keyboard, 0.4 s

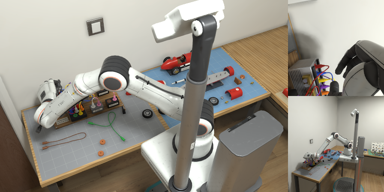R -428 1124 1078, 35 65 68, -69 -32 65, 9, tips 25 45 155, 25 89 157, 9 62 106, -14 57 94, -30 56 85. Base. Camera 1269, -1 73 69, 100 1 0

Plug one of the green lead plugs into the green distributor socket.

> d68 f17 s34 k11 e5 j21 x1
